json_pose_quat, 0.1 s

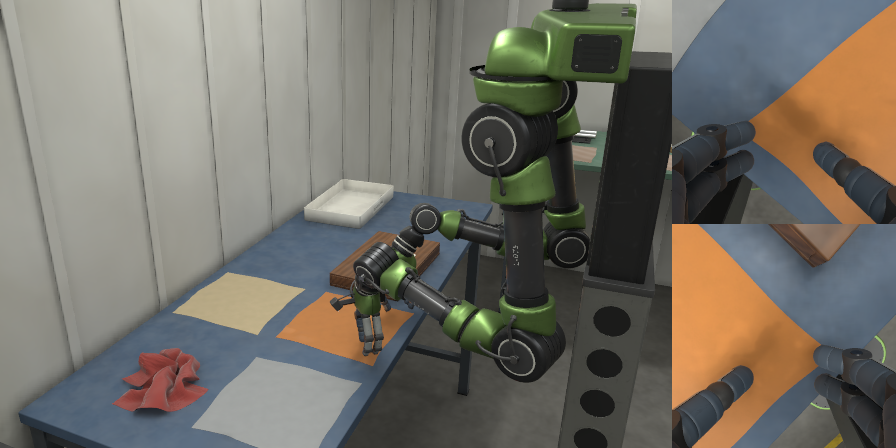R 367 -104 899, -2 -2 -100, -74 -68 3, 42, tips 0 -31 146, 12 29 146, -12 29 147. L 376 96 897, -3 3 -100, 64 -77 -4, 41, tips 0 30 145, 12 -28 146, -12 -28 146. Base. Camera -72 1237 1690, 38 -84 -38, -91 -41 -1
{"right": {"position": [0.367, -0.104, 0.899], "rotation": [0.014, 0.916, -0.402, -0.006], "gripper": 0.042, "thumb": [0.000, -0.031, 0.146], "index": [0.012, 0.029, 0.146], "middle": [-0.012, 0.029, 0.147]}, "left": {"position": [0.376, 0.096, 0.897], "rotation": [0.019, -0.940, -0.340, 0.007], "gripper": 0.041, "thumb": [0.000, 0.030, 0.145], "index": [0.012, -0.028, 0.146], "middle": [-0.012, -0.028, 0.146]}, "base": [0.000, 0.000, 0.000]}

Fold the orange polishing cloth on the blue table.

{"right": {"position": [0.366, -0.104, 0.884], "rotation": [0.013, 0.914, -0.404, -0.005], "gripper": 0.043, "thumb": [0.000, -0.030, 0.145]}, "left": {"position": [0.375, 0.095, 0.883], "rotation": [0.015, -0.941, -0.339, 0.007], "gripper": 0.042, "thumb": [0.000, 0.031, 0.146], "index": [0.012, -0.029, 0.146], "middle": [-0.012, -0.029, 0.146]}}
